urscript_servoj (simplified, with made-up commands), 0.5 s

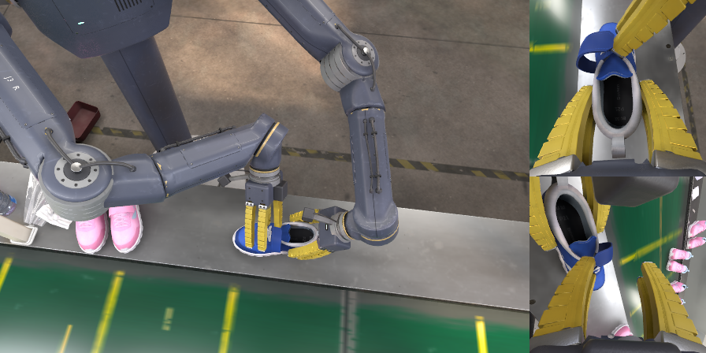R joints 80 -6 -109 85 87 -117 98, 610 96 131, 57 -30 -76, 44 -67 59, 71. L joints 61 28 -73 54 139 -101 109, 633 173 52, -34 -55 -77, -85 52 0, 67. Camera 800 -1 952, -36 19 -91, 46 89 0
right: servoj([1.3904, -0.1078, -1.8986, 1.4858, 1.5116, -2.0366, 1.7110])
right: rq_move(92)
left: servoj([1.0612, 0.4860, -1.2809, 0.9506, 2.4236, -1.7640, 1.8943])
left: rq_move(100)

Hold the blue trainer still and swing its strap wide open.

right: servoj([1.3705, -0.0418, -1.8671, 1.3929, 1.3989, -1.9165, 1.5219])
right: rq_move(93)
left: servoj([1.0615, 0.4860, -1.2802, 0.9491, 2.4272, -1.7663, 1.8936])
left: rq_move(148)
